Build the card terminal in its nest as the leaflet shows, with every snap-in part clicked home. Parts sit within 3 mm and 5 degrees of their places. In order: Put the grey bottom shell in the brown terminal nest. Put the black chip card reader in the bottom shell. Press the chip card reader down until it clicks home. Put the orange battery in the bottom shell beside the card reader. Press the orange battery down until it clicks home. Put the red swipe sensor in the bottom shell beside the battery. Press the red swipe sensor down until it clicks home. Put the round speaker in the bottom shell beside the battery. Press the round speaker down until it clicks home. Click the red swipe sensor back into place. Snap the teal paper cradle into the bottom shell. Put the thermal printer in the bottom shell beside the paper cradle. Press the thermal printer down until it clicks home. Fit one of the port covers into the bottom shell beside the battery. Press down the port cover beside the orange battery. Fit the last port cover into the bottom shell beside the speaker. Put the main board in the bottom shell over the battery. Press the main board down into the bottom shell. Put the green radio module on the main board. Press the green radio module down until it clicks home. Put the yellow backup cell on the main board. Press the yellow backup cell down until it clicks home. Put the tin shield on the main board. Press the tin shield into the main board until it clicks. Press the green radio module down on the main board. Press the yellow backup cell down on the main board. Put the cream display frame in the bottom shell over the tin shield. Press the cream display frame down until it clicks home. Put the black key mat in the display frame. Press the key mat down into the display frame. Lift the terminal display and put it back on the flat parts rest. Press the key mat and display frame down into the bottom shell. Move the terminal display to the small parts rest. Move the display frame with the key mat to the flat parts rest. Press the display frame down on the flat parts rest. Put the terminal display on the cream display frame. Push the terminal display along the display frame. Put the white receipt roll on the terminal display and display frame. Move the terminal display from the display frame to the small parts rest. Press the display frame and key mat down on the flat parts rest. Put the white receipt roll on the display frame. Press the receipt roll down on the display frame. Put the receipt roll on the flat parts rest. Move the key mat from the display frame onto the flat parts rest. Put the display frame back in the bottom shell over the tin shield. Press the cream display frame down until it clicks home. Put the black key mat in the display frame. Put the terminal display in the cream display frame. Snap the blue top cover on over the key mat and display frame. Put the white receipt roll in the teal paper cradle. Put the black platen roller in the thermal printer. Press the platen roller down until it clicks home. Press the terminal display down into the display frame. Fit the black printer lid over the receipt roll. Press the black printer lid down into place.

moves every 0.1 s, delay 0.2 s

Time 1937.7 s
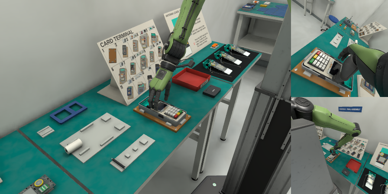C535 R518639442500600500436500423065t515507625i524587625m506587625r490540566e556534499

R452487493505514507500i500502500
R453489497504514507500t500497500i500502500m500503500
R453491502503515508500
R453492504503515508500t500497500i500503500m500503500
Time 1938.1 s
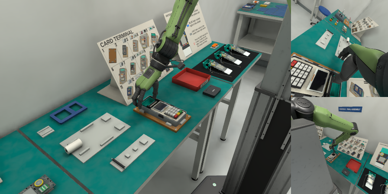C535 R502635438494600508425501434071t515504625i524590625m506590625r490540566e549535496

R452492505502516508500
R452490505501516507500t500497500i500503500m500502500
R453490506500516507500
R455490506499516507500t500498500i500502500m500503500
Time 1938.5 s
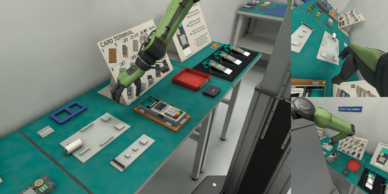C535 R482631439486598514413495452078t515500625i524593625m507593625r490540566e545539491

R457490507499517506500
R458489507499517506500t500498500i500503500m500503500
R459489507499517505500i500502500
R461490508498517505500t500497500i500503500m500502500
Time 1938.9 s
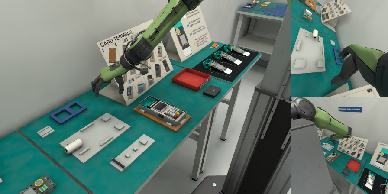C535 R463627441481597516405486473083t515498625i524596625m507596625r490540566e541545485

R463491508497517504500
R465491508497517503500t500498500i500502500m500503500
R467491507497517502500
R470491505496517501500t500498500i500502500m500503500
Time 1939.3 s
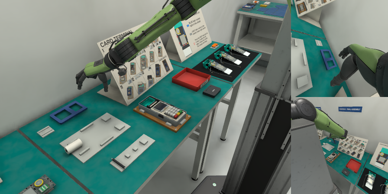C535 R447624444479596518402479498089t515494624i524599625m507598625r490540566e536551475

R473493503495517500500
R475493502495517500500t501498500i500502500m500502501
R476494501495516499500t501498500
R477495500494516498500m500501500
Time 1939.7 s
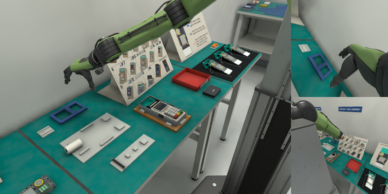C535 R434621445482597517405479524094t514492624i524602625m507602625r490540566e529555463

R478496498493515497500t500499500
R479495497492514496500
R483496494492512495500
R487496493492510495500
